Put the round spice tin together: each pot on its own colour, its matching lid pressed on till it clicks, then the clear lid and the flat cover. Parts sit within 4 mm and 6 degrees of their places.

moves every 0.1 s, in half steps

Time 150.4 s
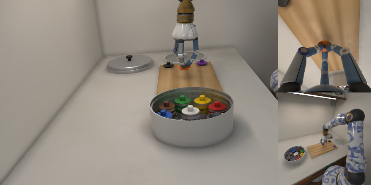C521 R533579515493600500558504419008t500488646i510506646m490507646e607475511

R480480395498472500500
R482478395498472500500
R482480395498470500500
R482480395500470500500
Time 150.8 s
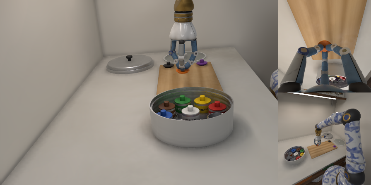C521 R528575493494600498574503432008t500488646i510506646m490507646e604475506

R480480393500470500500
R480480393498470500500e474512464
R480484395498470500500
R480488395498470500500
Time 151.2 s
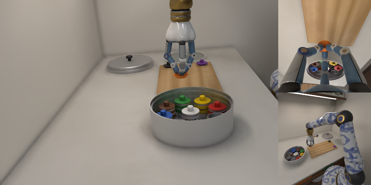C521 R524571470495600497587503450008t500488646i510506646m490507646e598478498

R480492393498470500500
R480496393500470502500
R482498393500472502500
R483498391498472502500
